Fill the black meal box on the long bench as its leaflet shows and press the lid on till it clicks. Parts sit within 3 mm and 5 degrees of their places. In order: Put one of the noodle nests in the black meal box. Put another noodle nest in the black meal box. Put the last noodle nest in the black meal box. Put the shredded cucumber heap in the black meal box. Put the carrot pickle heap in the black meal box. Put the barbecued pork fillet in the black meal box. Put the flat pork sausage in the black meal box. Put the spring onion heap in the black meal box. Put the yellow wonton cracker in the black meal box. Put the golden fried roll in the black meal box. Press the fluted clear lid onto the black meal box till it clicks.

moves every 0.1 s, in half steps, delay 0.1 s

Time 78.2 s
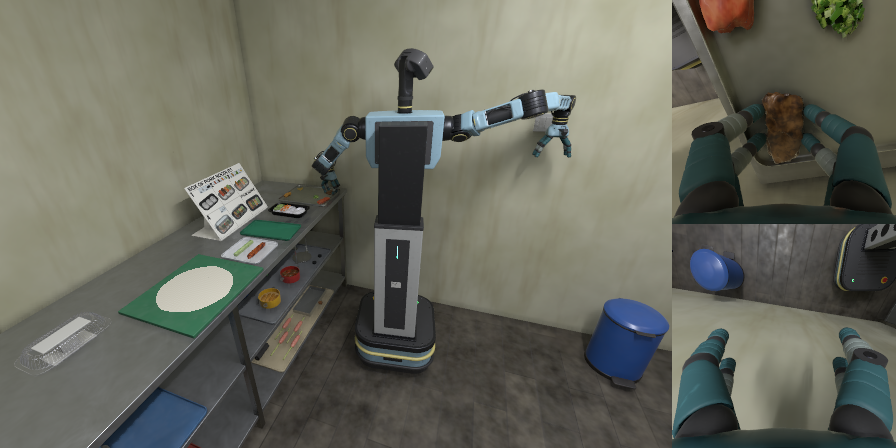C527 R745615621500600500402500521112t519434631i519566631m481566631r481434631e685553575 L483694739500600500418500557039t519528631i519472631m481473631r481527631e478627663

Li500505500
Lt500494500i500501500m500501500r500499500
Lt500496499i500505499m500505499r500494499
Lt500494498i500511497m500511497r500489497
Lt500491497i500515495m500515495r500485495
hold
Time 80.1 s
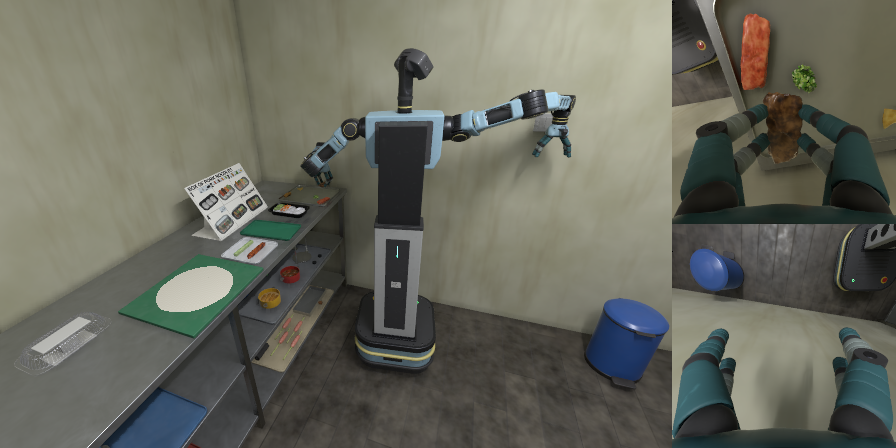C527 R745615621500600500402500521112t519434631i519566631m481566631r481434631e685553575 L470674720494600505414493551029t519522631i519477631m481477631r481523631e463622642

L415496381503490510500e488486375
L412498381503490510500
L411500379501490512500
L411500379501490512500
L412500381501490512500
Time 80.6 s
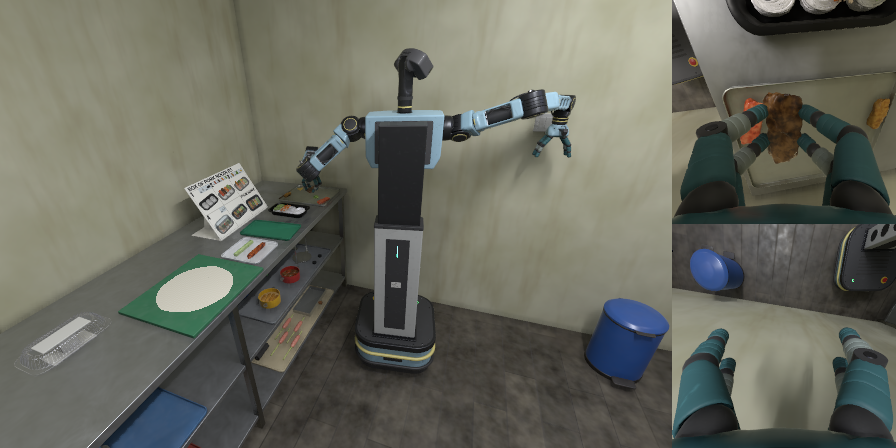C527 R745615621500600500402500521112t519434631i519566631m481566631r481434631e685553575 L453674696488599507412486545029t519522631i519477631m481477631r481523631e464620616

L412502381503490510500
L412504384503490510500
L417508390503490510500e556500419
L424514399501492512500e556508436
L442524419500494510500
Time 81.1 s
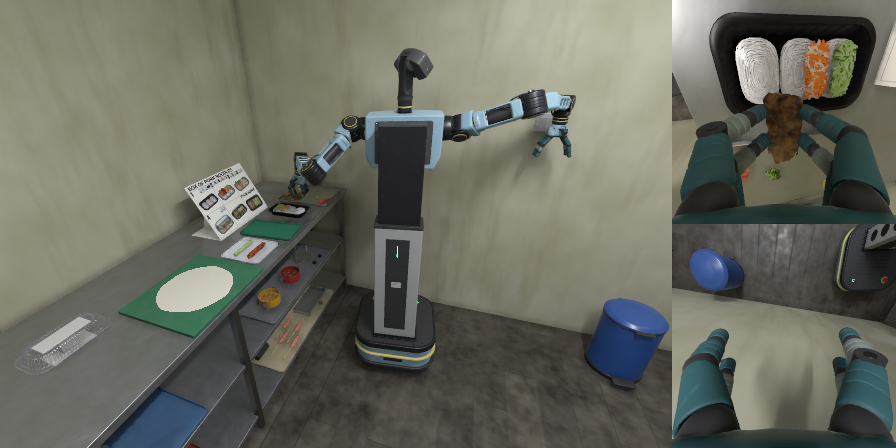C527 R745615621500600500402500521112t519434631i519566631m481566631r481434631e685553575 L436675674481598509410479539029t519522631i519477631m481477631r481523631e473618597

L459530441501494507500
L476526466
hold
L495506494
hold
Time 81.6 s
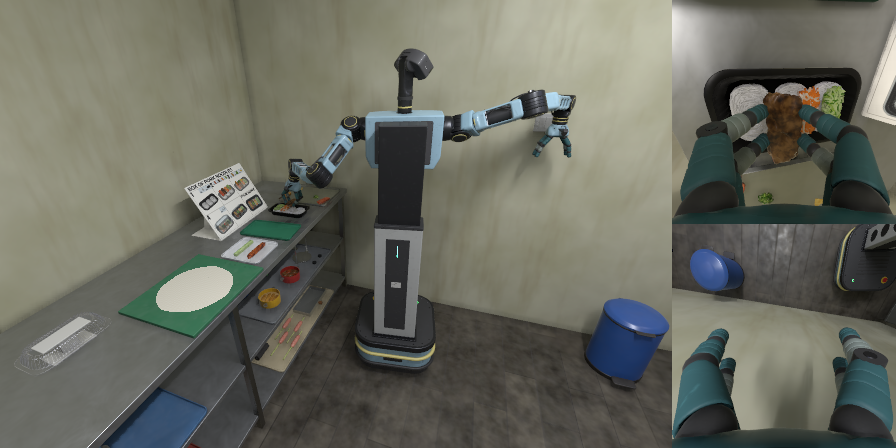C527 R745615621500600500402500521112t519434631i519566631m481566631r481434631e685553575 L430679666478597509410476536029t519522631i519477631m481477631r481523631e477618593

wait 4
L500502503
hold
hold
hold
L498520504
